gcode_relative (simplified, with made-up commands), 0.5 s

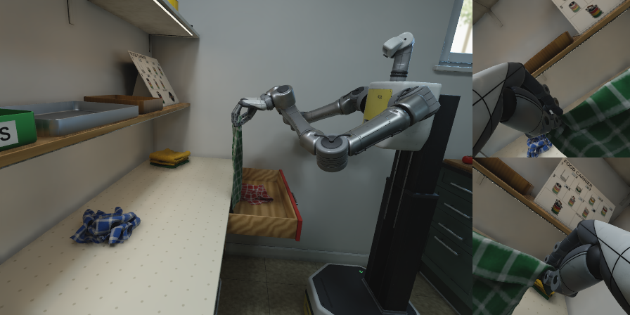R 742 -188 1155, 46 -5 -89, 88 -9 46, 0, tips 18 46 133, 25 57 136, 6 56 135, -11 51 131. L 742 85 1155, 46 0 -89, -89 0 -46, 0, tips 18 -45 134, 26 -57 136, 7 -56 136, -11 -51 131. Base. Camera 710 1224 1313, 2 -96 -26, -100 -4 7

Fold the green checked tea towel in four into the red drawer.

T1 G91 G1 X-0.2 Y-0.4 Z0.0
T2 G91 G1 X-0.1 Y-0.3 Z0.1
M100 (base) 37.0 3.0 0.0
